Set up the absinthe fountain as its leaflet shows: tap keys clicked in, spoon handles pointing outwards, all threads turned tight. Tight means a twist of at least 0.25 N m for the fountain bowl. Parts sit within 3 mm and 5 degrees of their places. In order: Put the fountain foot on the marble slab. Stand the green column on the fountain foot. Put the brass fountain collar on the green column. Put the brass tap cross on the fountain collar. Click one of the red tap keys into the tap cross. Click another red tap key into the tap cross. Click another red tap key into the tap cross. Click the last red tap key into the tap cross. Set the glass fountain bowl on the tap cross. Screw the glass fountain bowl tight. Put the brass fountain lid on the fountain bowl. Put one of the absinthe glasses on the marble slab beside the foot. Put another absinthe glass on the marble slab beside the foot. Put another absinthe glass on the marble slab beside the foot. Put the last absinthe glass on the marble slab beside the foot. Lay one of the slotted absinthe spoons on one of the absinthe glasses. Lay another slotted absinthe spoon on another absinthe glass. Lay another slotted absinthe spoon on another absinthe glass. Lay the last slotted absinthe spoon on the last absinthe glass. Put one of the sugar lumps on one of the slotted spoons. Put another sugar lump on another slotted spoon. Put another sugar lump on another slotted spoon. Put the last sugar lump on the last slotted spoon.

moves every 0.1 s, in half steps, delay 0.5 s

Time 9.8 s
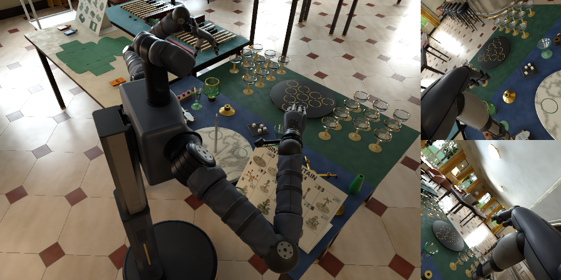C543 R575680467527571565511431571096t515488623i521606624m504606625r487607622l472604602e546681342 L494672577500600500410500457096t515512623i521394624m504394625r487393622l472396602e410673576

R488500501502500522500
R494498501501500512500
hold
hold
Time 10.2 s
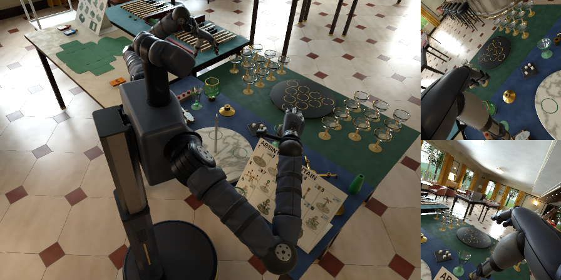C543 R567681467495572569541438567096t515488623i521606624m504606625r487607622l472604602e546683342 L494672577500600500410500457096t515512623i521394624m504394625r487393622l472396602e410673576

hold
Lr500501500
Li501500500m501500500r500518501l500505503
Li502500500r500547490l503533506
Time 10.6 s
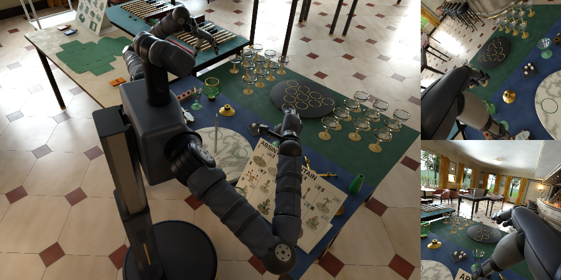C543 R564681468482569571551445566096t515488623i521606624m504606625r487607622l472604602e545684342 L494672577500600500410500457096t515512623i521394624m504394625r487393622l472396602e410673576

Li502500500m502500500r502562461l507560489
Lr503544450l507557460
Lr502518458l502529455
Ll501505469
Ll501500492
R498498500 L500502500t500497501i501506501m500503500r500500497l501500496
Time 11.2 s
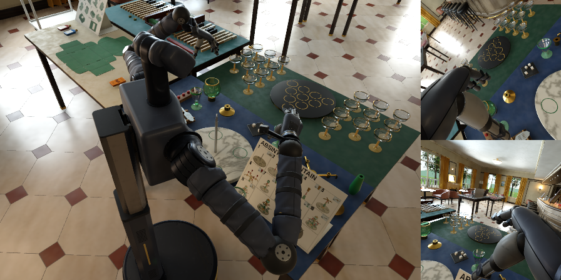C543 R564680468482569571551445566096t515488623i521606624m504606625r487607622l472604602e545684342 L494672577500600500410500457096t515512623i522395624m505394625r487415622l473406607e410673576

R485484514 L505518510496494498500t500489501i501515501m500512500
R467466532500498502500 L510540519491486495500t500489501i500514501m500512500
R449448552498498502500 L516566533487480491500t500488500i500511500m500512500
R439434567498498500500 L521584542485474490500t500489500i500511500m500512500
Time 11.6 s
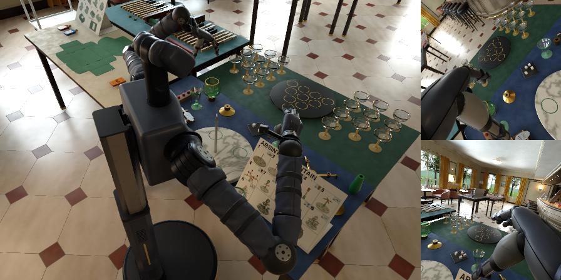C543 R564680467482569571551445566096t515488623i521606624m504606625r487607622l472604602e545684342 L494672577500600500410500457096t515512623i523394624m506394625r490460569l478461564e410673576

R433426568498498500500 L521592546483470490500t500487500i500510500m500512500
R432428556498496500500 L521592544485470488500t500494500i500504500m500505500
R434436523498492500500 L520592540486472485500t500495500i500502500m500505500
R440446488496488502500 L520590538486472485500t500499500i500502500m500501500
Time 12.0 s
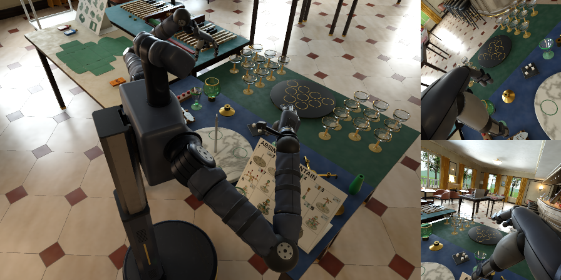C543 R561677470482568571551445566096t515488623i521606624m504606625r487607622l472604602e548685346 L496676578502600497412500453082t515503625i524408626m506404625r490460566l479461560e411677575

R448456447494482503500 L520590538486470485500t500489499i499507499m500506499r500500498l500500498
R455466414492476503500 L522590538488470485500t500499500i500501500m500501500r500500501l500500499
R459472396492474505500 L522590538490470483500t499500500m500501500r500500501
R460476388492474505500 L520590538490470481500t500503500r500500501l500500501
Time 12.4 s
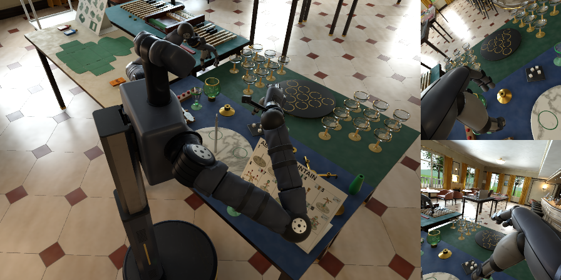C543 R545661485479570568549447569096t515488623i521606624m504606625r487607622l472604602e564684371 L501697589513598485425500434057t515490624i524419626m506416625r490460566l479461560e411698568

R466480387490476503500 L520592540490472481500t500501500
R474484392488480503500 L520590540492472483500i500499500
R494494404488492503500e427492417 L520582536494472483500
R511504416488502503500e430504431 L518574532496476484500
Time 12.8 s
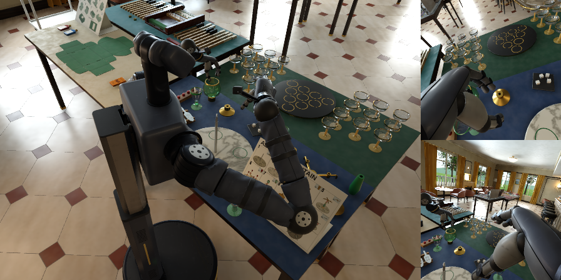C543 R534652472469573561540452578096t515488623i521606624m504606625r487607622l472604602e560677359 L506717597528594479441499419048t515485624i523422625m506420625r490460566l479461559e413711560

R524512421486508503500e454534465 L517568530496478484500
R538520421485514506500e473560493 L517570530496476484500
R550526420483522506500e480568504 L520574532496474484500
R559530415481528506500e478560504 L520580536498474482500
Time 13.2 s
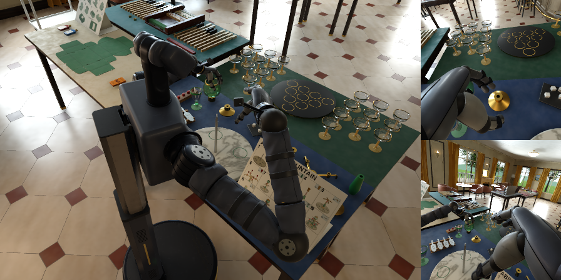C543 R527648448459576551530458586096t515488623i521606624m504606625r487607622l472604602e546674340 L511737606544588480459499409052t515487624i524420626m506420625r490460566l478461560e417723550

R566530406481534506500 L520584538500472480500
R572528402479542508500 L518576532500474482500
R576524401479546510500 L515560525500480486500
R578520403479550512500e472500479 L510536517501486492500
